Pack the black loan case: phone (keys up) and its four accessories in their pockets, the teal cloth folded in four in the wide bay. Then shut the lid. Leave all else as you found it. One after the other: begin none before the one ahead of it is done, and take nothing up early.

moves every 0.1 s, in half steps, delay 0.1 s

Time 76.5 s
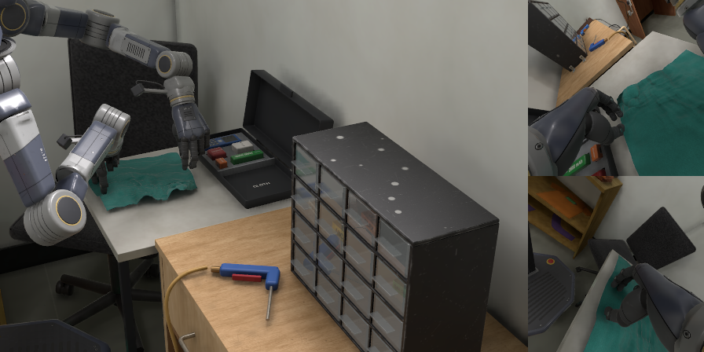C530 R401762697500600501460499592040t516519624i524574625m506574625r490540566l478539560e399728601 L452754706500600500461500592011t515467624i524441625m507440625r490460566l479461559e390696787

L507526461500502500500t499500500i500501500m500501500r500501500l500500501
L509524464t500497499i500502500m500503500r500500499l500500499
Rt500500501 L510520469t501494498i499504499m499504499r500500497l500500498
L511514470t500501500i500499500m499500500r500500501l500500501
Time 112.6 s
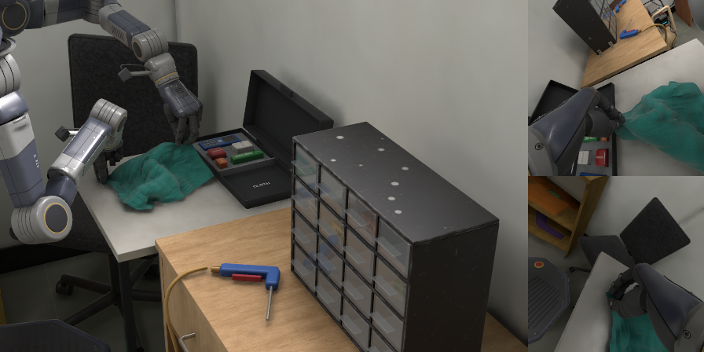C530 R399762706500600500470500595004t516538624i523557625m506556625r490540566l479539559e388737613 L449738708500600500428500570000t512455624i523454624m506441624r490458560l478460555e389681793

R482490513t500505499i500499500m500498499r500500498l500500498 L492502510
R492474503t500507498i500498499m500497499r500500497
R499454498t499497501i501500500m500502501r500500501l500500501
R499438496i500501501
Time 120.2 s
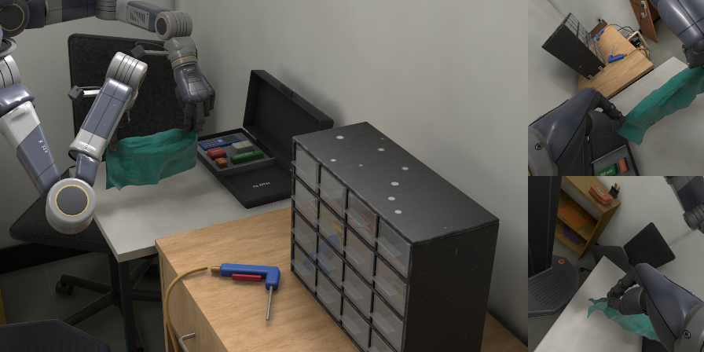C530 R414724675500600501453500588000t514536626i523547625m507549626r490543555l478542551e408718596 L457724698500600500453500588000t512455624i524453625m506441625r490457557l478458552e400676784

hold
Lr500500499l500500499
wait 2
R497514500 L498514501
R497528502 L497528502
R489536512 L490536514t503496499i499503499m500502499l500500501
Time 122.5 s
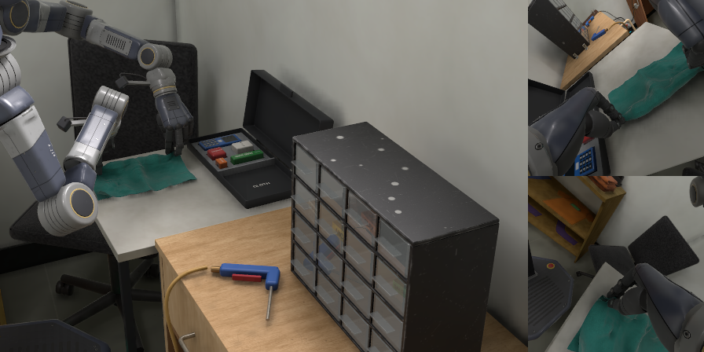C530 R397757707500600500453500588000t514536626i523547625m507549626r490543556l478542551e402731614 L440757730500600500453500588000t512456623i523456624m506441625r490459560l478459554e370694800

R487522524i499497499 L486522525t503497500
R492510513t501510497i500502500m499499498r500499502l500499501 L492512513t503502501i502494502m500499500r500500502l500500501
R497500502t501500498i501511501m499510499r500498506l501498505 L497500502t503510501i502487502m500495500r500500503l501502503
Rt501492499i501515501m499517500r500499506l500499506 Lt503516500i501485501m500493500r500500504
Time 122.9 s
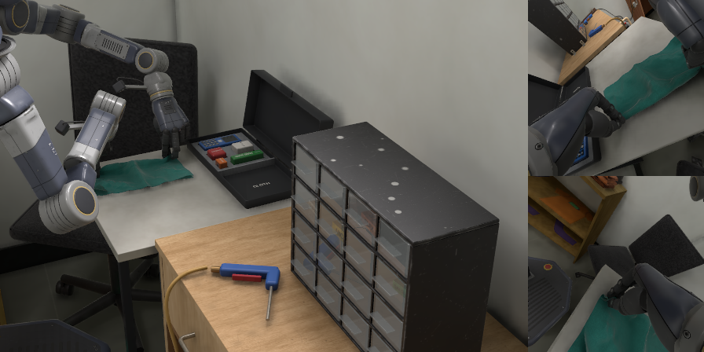C530 R395761712500600500453500588000t514537626i523549625m507550626r490542557l478541551e402732617 L437761734500600499453500588000t512456624i524454624m506441625r490459561l478460555e364697800

Rt501489499i501517500m500516499r500498507l501499507 L500498497502500499500t502515500i500484501r500500502l500500502
Ri500511500m500508500r500499505 Li499488500r500500502l500500502
R499496498t500497500i499504500r500499503 L499496498
R499482498 L499482498i500497500l500500502
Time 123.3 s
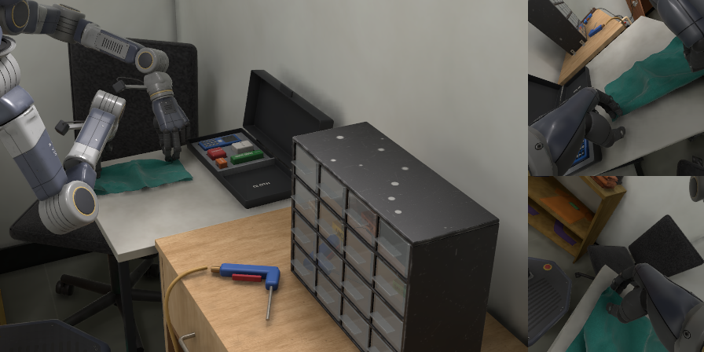C530 R395760712500600500453500588024t515527624i524566626m506567625r490540565l479539559e401732617 L438760734500600500453500588022t515472624i524436625m506434625r490459564l479461558e364697800

R499468498r500500501 L497466500r500501501e503480508
R504452495500506500500 L494452499500496500500e501470512
R511444492501512502500t500497500i500503500m500503500 L491444497498490501500t500505501i500495500m500495501e492472513
R521460485501520504500t500492500i500508500m500508500 L483458497497478502500t500508501i500492500m500492501e480476514
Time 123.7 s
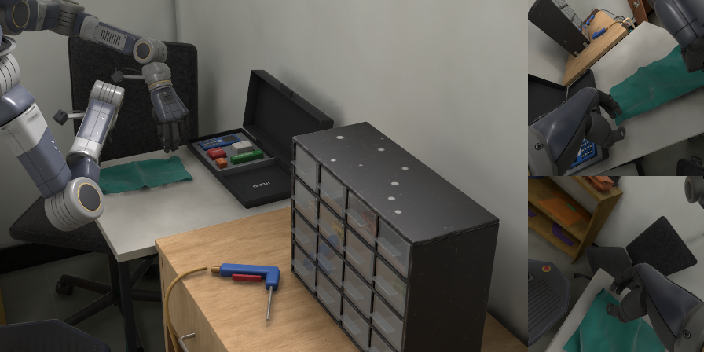C530 R396751711500600501457499590025t515527625i523567626m506567626r490540566l479539559e405730618 L437751734500600500450500587026t515474624i524432626m506433625r490460566l478461560e364691803

R532482480499530506500 L477480499497468502500t500507500m500493500
R538492478499536506500 L474492498495464503500
R538492478499536506500 L472492498495464503500
R538492478501536504500 L472492498495464503500
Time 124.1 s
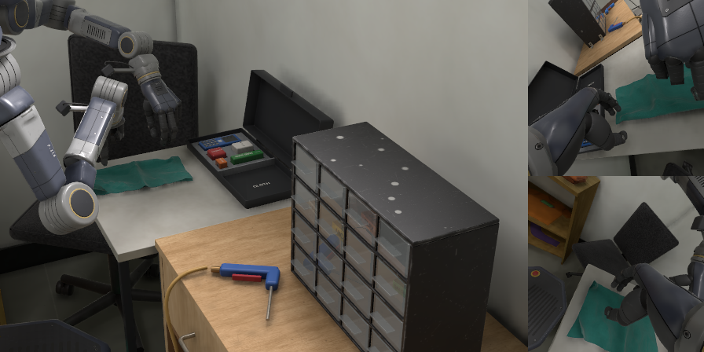C530 R403748708496600501477498597039t515520625i523574626m506574626r490540566l479539559e402731615 L432748734498600497432501574040t515481624i524426626m506426625r490460566l478461560e358689805

R540494477501538504500 L473492497494464502500
R540494477499538506500 L473494497495464503500
R540494480499536506500 L472494495495462503500
R540496484501536504500 L473496489495462503500
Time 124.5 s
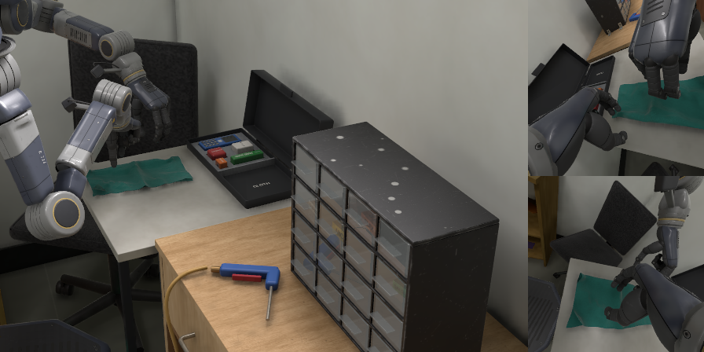C530 R412747703492600503506498600040t515520625i523574626m506574626r490540566l479539559e395734612 L427747734498600492415502552040t515481624i524426626m506426625r490460566l478461560e349691805

R542498487501536504500e492502496 L473498482495464503500
R543500492501536504500 L473500475495464503500
R545500495499536506500 L475500471496464505500
R541500496499534506500 L478500472498466504500
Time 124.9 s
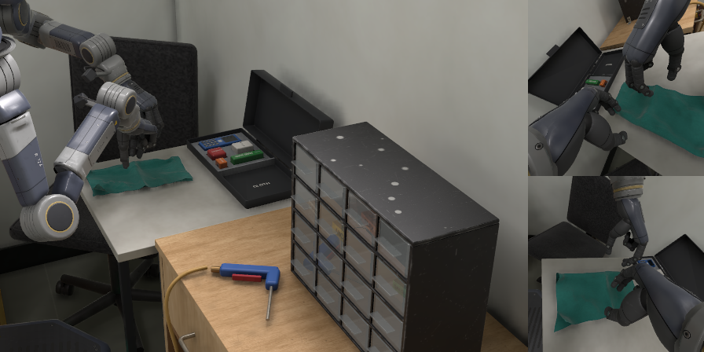C530 R421746701489599506533498594040t515520625i523574626m506574626r490540566l479539559e393735612 L421746730498599487404502527040t515481624i524426626m506426625r490460566l478461560e343701801

R537500496501532504500 L479500473497468502500
R527500496501524502500 L482500481497476502500
R517500496501514502500 L486500488498484501500
R506500498500506500500
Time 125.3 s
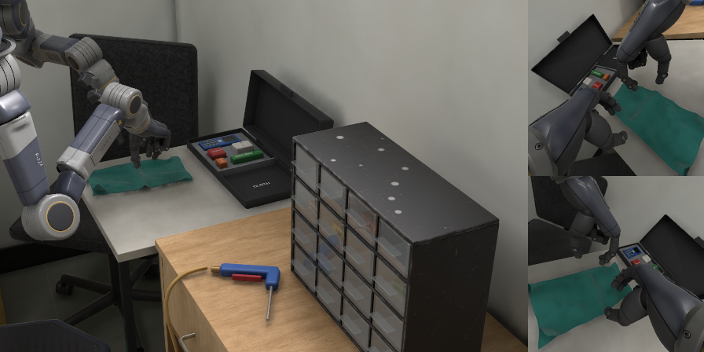C530 R429746700487599508552500586040t515520625i523574626m506574626r490540566l479539559e393735613 L417746725499599485400500506040t515481624i524426626m506426625r490460566l478461560e342711795

R502500499500502500500 L498500497
hold
hold
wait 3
L499500498
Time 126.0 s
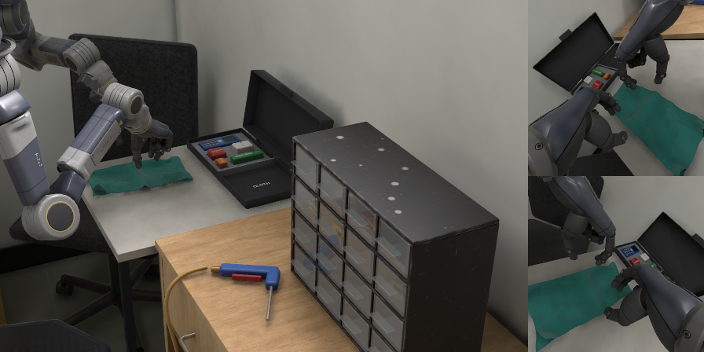C530 R429747700487599509553500585040t515520625i523574626m506574626r490540566l479539559e393735613 L417747724499599485400500504040t515481624i524426626m506426625r490460566l478461560e342713794

hold
R498500497
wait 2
R492510503500506500500 L501510492500504500500
R484524509500510500500 L504526485500510500500
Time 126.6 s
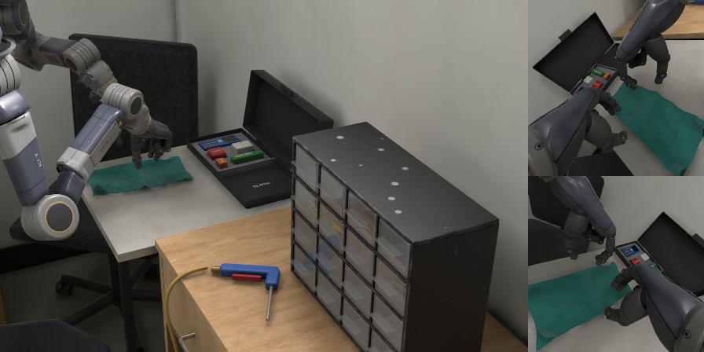C530 R429747700487599509553500585040t515520625i523574626m506574626r490540566l479539559e392735613 L417747724499599485400500504040t515481624i524426626m506426625r490460566l478461560e342713794

R478542513500514500500 L507544478500514500500
R476554514500516500500 L506552477500516500500
R482548510500510500500e439516518 L503546483
R492534503499504498500e462508509 L501534494
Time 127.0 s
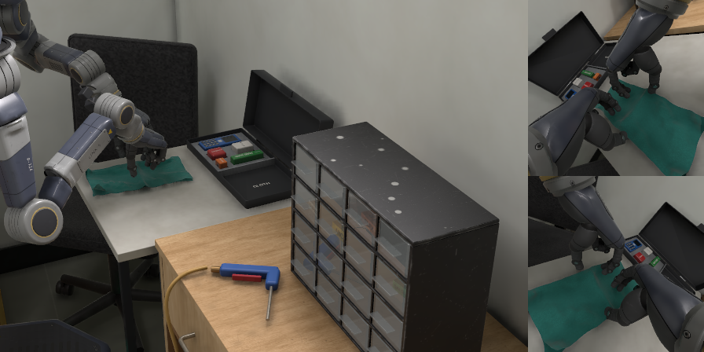C530 R425755703487599510561500579040t515520625i523574626m506574626r490540566l479539559e381740617 L418755720497599485401499514040t515481624i524426626m506426625r490460566l478461560e344714793

R499526498 L499526498
R499520498 L499518498
R499510498 L499510498
L497504500500502500500
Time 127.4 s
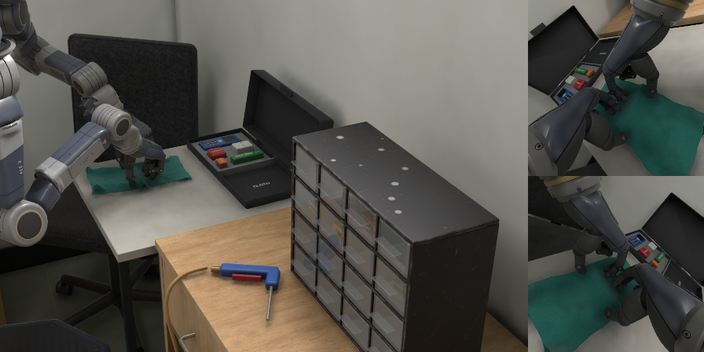C530 R425761704488599510563500578040t515520625i523574626m506574625r490540566l479539559e374741619 L418761720498599485401500515040t515481624i524426626m506426625r490460566l478461560e343715792

hold
Rt500506500i500494500m500496501 Lt500495500i500505500m500503501
Rt500507500 Li500506500m500504501
Ri500493500m500495501 Lt500495500i500506500
